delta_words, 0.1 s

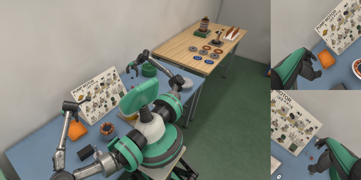R -47 825 1126, -3 100 -6, -82 1 57, 71, tips 16 4 124, 24 92 125, 6 88 125, -10 40 66, -21 39 60. L -385 795 655, 1 100 0, 64 -1 -77, 23, tips 15 -20 124, 15 -73 125, 6 -43 74, -10 -40 66, -21 -39 59. Base. Camera 1056, -2 66 75, 100 3 0

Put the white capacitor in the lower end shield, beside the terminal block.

R left 31 down 29 away 35 tipnear 3 cw 4 tipleft 2 close 22t499513500i500488500m500489500r500500500l500500500 L right 0t500500500i500500500m500500500l500500500 B500500500
